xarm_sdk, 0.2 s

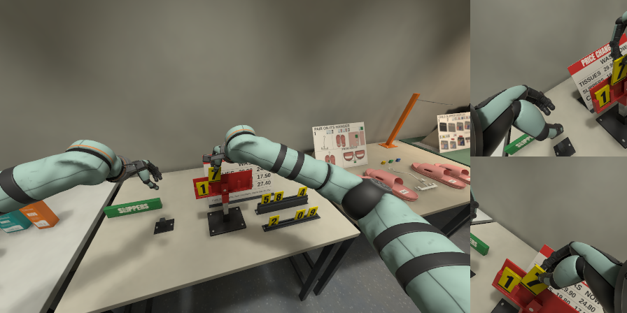R 555 71 314, 12 29 -95, 95 24 20, 0, tips 13 33 105, 20 46 105, 6 45 106. L 492 249 302, 15 -31 -94, -97 -25 -7, 26, tips 13 -20 105, 20 -59 105, 5 -58 105. Base. Camera 112 2 627, 86 0 -52, 0 -100 0
right.set_servo_cartesian([555.5, 70.9, 313.8, 168.3, -14.3, 107.3])
right.set_gripper_position(2)
right.move_thumb(13.0, 32.6, 104.5)
right.move_index(20.1, 45.6, 105.3)
right.move_middle(5.9, 45.3, 105.6)
left.set_servo_cartesian([492.5, 249.0, 302.0, -175.7, -19.9, -77.0])
left.set_gripper_position(276)
left.move_thumb(13.0, -19.7, 104.6)
left.move_index(19.7, -58.6, 105.1)
left.move_middle(5.3, -58.3, 105.4)
base.move(0.0, 0.0, 0.0)

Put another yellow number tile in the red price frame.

right.set_servo_cartesian([558.8, 71.7, 310.1, 168.8, -12.8, 107.2])
right.set_gripper_position(0)
right.move_thumb(13.8, 43.0, 101.0)
right.move_index(18.7, 39.6, 102.9)
right.move_middle(5.2, 39.5, 103.0)
left.set_servo_cartesian([492.4, 249.0, 302.1, -175.7, -19.9, -77.0])
left.set_gripper_position(273)
left.move_thumb(13.1, -19.3, 104.6)
left.move_middle(5.3, -57.9, 105.7)
base.move(0.0, -0.1, 0.0)
